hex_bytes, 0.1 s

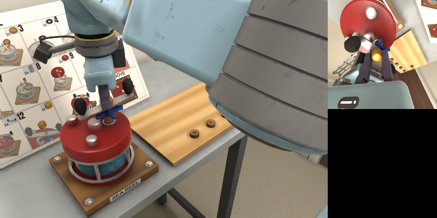R -111 283 430, 0 100 0, -21 0 98, 22. Camera 449, -1 59 81, 100 1 0

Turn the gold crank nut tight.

7D9800801804800AB2FFF
